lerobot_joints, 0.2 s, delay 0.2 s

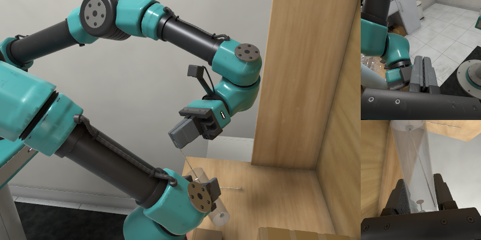R joints 5 54 79 72 54 -158, 731 -107 146, 33 90 -29, -88 17 -45, 43. L joints -17 66 46 51 98 50, 675 -107 271, -57 -77 -28, -68 64 -35, 1. Camera 790 -649 623, -18 85 -49, 98 20 0
{"right_j1.pos": 5.4, "right_j2.pos": 54.0, "right_j3.pos": 79.3, "right_j4.pos": 72.2, "right_j5.pos": 54.3, "right_j6.pos": -157.9, "right_grip.pos": 46, "left_j1.pos": -16.8, "left_j2.pos": 66.0, "left_j3.pos": 45.7, "left_j4.pos": 50.6, "left_j5.pos": 98.2, "left_j6.pos": 50.2, "left_grip.pos": 1}

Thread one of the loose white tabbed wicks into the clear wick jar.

{"right_j1.pos": 5.4, "right_j2.pos": 54.0, "right_j3.pos": 79.2, "right_j4.pos": 72.2, "right_j5.pos": 54.4, "right_j6.pos": -157.9, "right_grip.pos": 35, "left_j1.pos": -15.2, "left_j2.pos": 73.0, "left_j3.pos": 37.0, "left_j4.pos": 50.1, "left_j5.pos": 100.5, "left_j6.pos": 50.6, "left_grip.pos": 0}
